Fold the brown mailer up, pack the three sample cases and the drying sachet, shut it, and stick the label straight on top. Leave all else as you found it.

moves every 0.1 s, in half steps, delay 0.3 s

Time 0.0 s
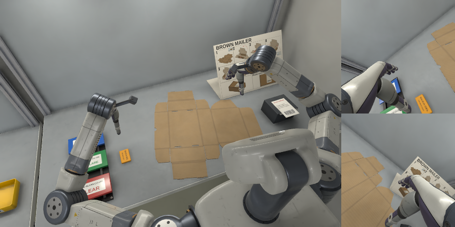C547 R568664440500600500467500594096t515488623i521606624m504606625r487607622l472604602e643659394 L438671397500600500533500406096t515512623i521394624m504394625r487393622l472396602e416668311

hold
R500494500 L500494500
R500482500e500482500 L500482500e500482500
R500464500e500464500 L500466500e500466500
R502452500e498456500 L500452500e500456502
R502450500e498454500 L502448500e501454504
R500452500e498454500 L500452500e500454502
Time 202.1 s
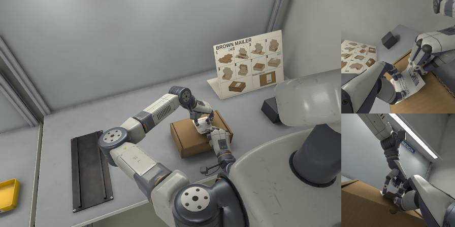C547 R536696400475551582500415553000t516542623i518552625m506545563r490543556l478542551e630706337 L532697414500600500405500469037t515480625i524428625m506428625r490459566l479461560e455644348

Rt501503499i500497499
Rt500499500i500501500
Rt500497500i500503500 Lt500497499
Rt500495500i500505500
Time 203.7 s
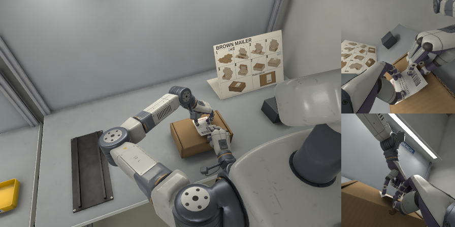C547 R536696399475551583500415552006t515531624i516561625m506544571r490541565l478540558e631706336 L532697414500600500405500469038t515480624i523427625m507427625r491459566l479461560e455644348

R508496465l500499501
R510494465t499501499 Lt497499500i499500500m500498501
R511496469t500503499 Lt497500500m500498501
R511498469t501504500 Lt497501500m500497501
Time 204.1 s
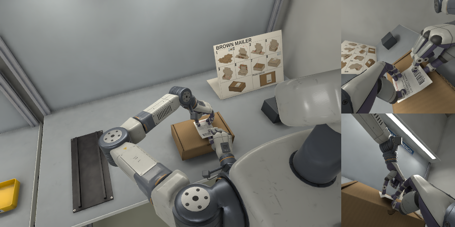C547 R538695394475551583500415552009t515529625i516561625m506543573r490541566l479540559e632706334 L532697414501600500405501469033t517476624i525427626m506429625r490459566l479461560e455645348

R513498466e513498487 Lt496502500
R512496471 Li499501499
R506498482 Lt496503500
Li499502499m500496501
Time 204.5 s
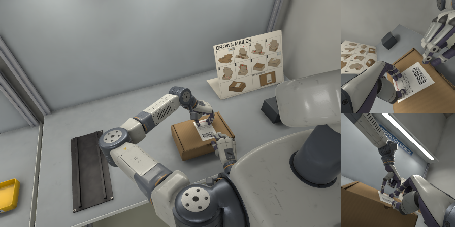C547 R540694387475551582500415553007t514530624i516561625m506543574r490541566l479539560e635706329 L532697414501600500405501469033t517476624i524426626m506429625r490459566l479461560e455645348

Lt497504500
hold
Li500500501m500496502
Lt498503501
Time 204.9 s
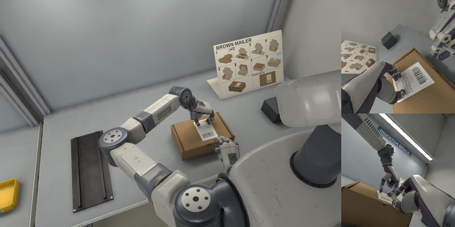C547 R542693381475551582500415552004t515533625i516561625m506543574r490541566l479539560e636706327 L532697414500600500405500469034t515477624i523428625m506428625r490459566l479461560e455645348

R497502505 Lt498503501
R497504507 Lt498503501i501499500m500495502
hold
Lm500495502
hold
Lt499504501m500494502
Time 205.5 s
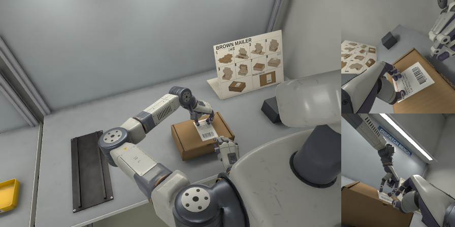C547 R542693382475551582500415553004t515533625i516561625m506543574r490541566l479539560e636706327 L532697414500600500405500469035t514478624i524428625m506428625r491459566l479461560e455645348

R511498510 L495510505
R533492525 L493492514
R554488539 L492490520t499505500
R564484544 L496508517t500500499m500499500
R570482543 L497522507t501498499m500503499
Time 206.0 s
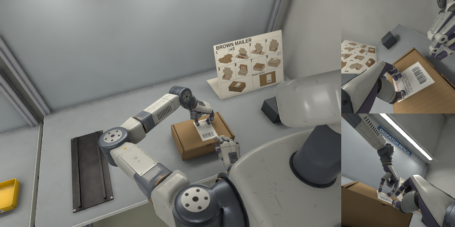C547 R544693383475551582500415553004t515533625i516561625m506543574r490541566l479539560e637706328 L532697414500600500405500469037t514479625i524427625m506426626r490459566l479461560e455644348

R570482543e571466532 L496520501t501497500m500504499
R566484544e569462533 L495508497t501498500m500501500
R567484548e569458531 L499492488t502493499i499503499m500504499r500500499l500500499
R564486544 L509480467t502488498i499506499m500506499r499500497l500500497
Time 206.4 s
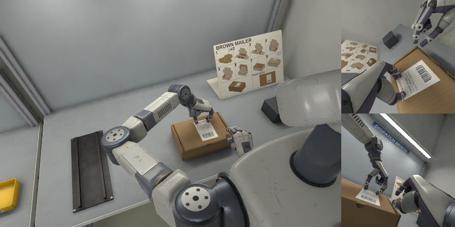C547 R558689392475551582500415553004t515533625i516561625m506543574r490541566l479539560e650701332 L531697417501600501405501469040t514481624i524427625m507425625r490459566l479461560e456645349

R560484537 L519482440t501500500i500499500m500501500r500501500l500499500
R545486526 L525494422t500504501i500497501l500500501
R522494513 L525504422r500500502e476496475
L519512442
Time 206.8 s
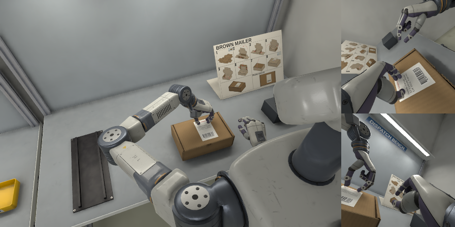C547 R572686402475551582500415553004t515533625i516561625m506543574r490541566l479539560e666692339 L532695412500600500405500469027t516473623i523431624m507429625r490459564l479461558e455644348

L509528469
L504532489
L500518500
L500500500
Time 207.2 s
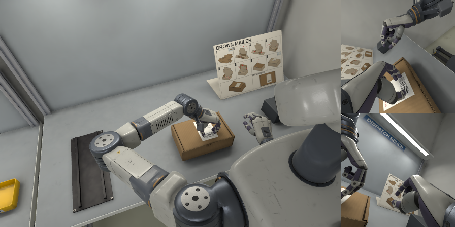C547 R576684404475551582500415553004t515533625i516561625m506543574r490541566l479539560e672687341 L537696398500600500405500469036t515478624i523427626m507427625r490460566l479461560e449643342

hold
R500500502
hold
hold
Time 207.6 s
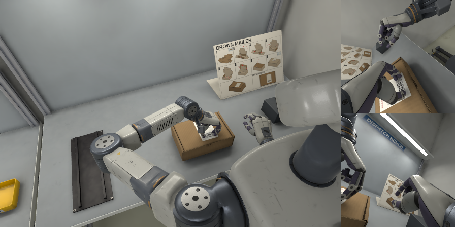C547 R576685404475551582500415553004t515533625i516561625m506543574r490541566l479539560e672688341 L537698397500600500405500469037t515479624i523427625m507427625r490460566l479461560e449645342

L500508502
L501514504502500500500m499500501
hold
Lt499499500
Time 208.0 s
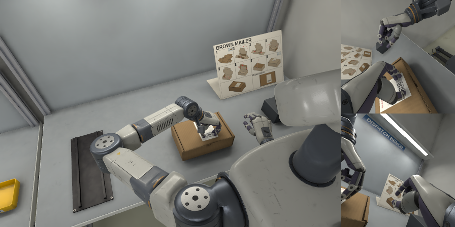C547 R577684404475551582500415553004t515533625i516561625m506543574r490541566l479539560e672688341 L537698397500600500405500469037t515479624i523427625m507427625r490460566l479461560e449645342

hold
Lt499498500
Lt498498500
Lt498497500i501500500m500498501
R501500504t500494500i499506500 L499510502t498504500i501494500m500492501
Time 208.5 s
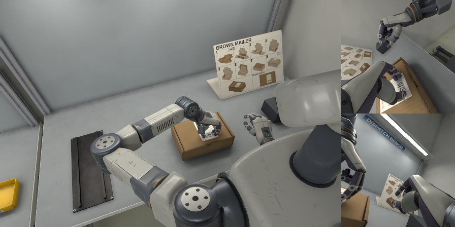C547 R577684404475551582500415553004t515533625i516561625m506543574r490541566l479539560e672687341 L537698398500600501405500469037t516480625i523427625m506428625r490460566l479461560e450645342

R516490508t500482500i499518500 L497484503t498518500i500482500m500477500
R534482515t500471500i499529500 L492454502500498498500t498534498i500472500m500465500
R545478516t500464499i500535499 L470436495500494498500t500530498i500474499m500468498
R546476514t500471498i500527498 L445442486500490500500t501516498i500484498m500485499
R544476512t500482498i500516498 L419460478500486500500m500498499e450470438
R538478514i500506499 L406476475500484500500m500503500e447474422
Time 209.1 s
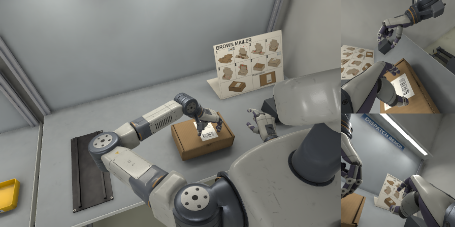C547 R581682406475551582500415553037t515512625i515584626m506544574r490541566l479539560e675684342 L536692398501600501405501468087t514504625i524404626m506401626r490460566l479461560e449643342

R521488509 L403484474498484500500
L401484474498484500500
R502500500 L401484474500484500500
L403486474500484500500
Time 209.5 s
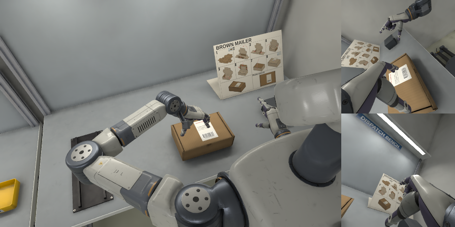C547 R590677409475551582500415553072t515488623i515606624m506544574r490541566l479539560e685672344 L521684394500600501409501459096t515512623i524394624m506393625r490460566l479461560e439637329

L403486474500482500500
L406486475498484500500
L414486477498486500500
L430488482500488500500e491478447
